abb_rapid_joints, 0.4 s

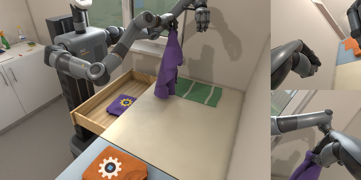R joints 82 12 -44 96 51 -49 29, 486 308 616, 21 61 -76, 26 72 65, 0, tips 14 38 123, 24 50 125, 6 52 125, -13 47 121. L joints 63 64 -3 71 110 -87 -34, 640 326 633, 28 -45 -85, -45 73 -52, 0, tips 11 -44 120, 24 -49 124, 6 -55 126, -13 -52 121. Torso joints 604. Base. Camera 957 -645 911, -51 65 -57, 80 61 -2
T_ROB_R: MoveAbsJ [81.6,11.7,-44.0,96.5,50.7,-48.6,28.6], vmax, fine, tool0;
T_ROB_R: g_MoveTo 0.0;
T_ROB_R: Set_thumb [14.3,38.1,123.3];
T_ROB_R: Set_index [23.7,49.5,124.6];
T_ROB_R: Set_middle [5.6,52.1,124.9];
T_ROB_R: Set_ring [-12.6,47.4,120.6];
T_ROB_L: MoveAbsJ [63.1,63.9,-3.0,70.6,109.6,-86.5,-33.9], vmax, fine, tool0;
T_ROB_L: g_MoveTo 0.0;
T_ROB_L: Set_thumb [10.6,-43.9,120.2];
T_ROB_L: Set_index [23.7,-49.2,124.0];
T_ROB_L: Set_middle [5.6,-55.0,126.4];
T_ROB_L: Set_ring [-13.0,-51.6,121.2];
Set_torso [603.6];
Set_base [0.0,0.0,0.0];

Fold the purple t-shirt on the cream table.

T_ROB_R: Set_thumb [22.8,77.3,101.5];
T_ROB_R: Set_index [21.5,24.8,111.0];
T_ROB_R: Set_middle [5.6,39.3,117.7];
T_ROB_R: Set_ring [-12.7,47.2,120.5];
T_ROB_L: g_MoveTo 0.4;
T_ROB_L: Set_thumb [10.0,-44.6,119.9];
T_ROB_L: Set_index [23.7,-47.9,123.5];
T_ROB_L: Set_middle [5.6,-53.4,125.7];
T_ROB_L: Set_ring [-12.6,-51.7,121.2];
